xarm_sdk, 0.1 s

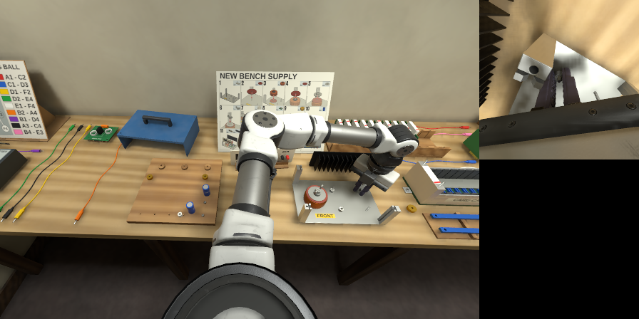R 638 -401 24, 0 0 -100, -76 -65 0, 12. Base. Head 0 48. Camera 249 0 609, 67 0 -74, 0 -100 0
arm.set_servo_cartesian([638.0, -401.4, 23.8, -179.7, 0.0, -49.4])
arm.set_gripper_position(90)
base.move(0.0, 0.0, 0.0)
head.move(-0.1, 48.1)

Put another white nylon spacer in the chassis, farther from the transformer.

arm.set_servo_cartesian([639.0, -401.4, 23.8, -179.8, -0.1, -49.4])
arm.set_gripper_position(205)
base.move(-0.1, -0.2, 0.0)
